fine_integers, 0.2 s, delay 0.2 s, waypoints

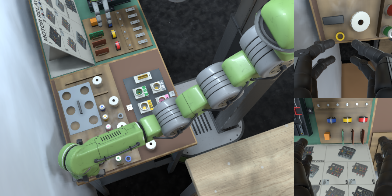R 416 -330 208, 0 0 -100, 0 100 0, 126, tips 18 -74 147, 18 74 147, -18 74 147, -18 -74 147. L 633 246 82, -2 0 -100, -99 12 2, 30, tips 19 23 146, 18 -23 146, -18 -23 146, -18 23 147. Base. Camera 513 488 1261, -13 -35 -93, -94 33 1
41568,-32988,20827,1,31378,-61,12610,1842,-7385,14667,1842,7366,14673,-1842,7366,14673,-1842,-7366,14673,63317,24574,8240,20712,-23424,-139,2966,1882,2278,14617,1842,-2288,14643,-1842,-2319,14639,-1842,2311,14680,0,0,0

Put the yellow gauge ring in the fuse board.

41525,-33071,20835,1,31422,1,12610,1842,-7381,14669,1842,7362,14675,-1842,7362,14674,-1842,-7362,14674,64049,25079,6901,21244,-23146,37,2976,1884,2276,14612,1842,-2280,14647,-1842,-2345,14646,-1842,2252,14610,-76,47,2
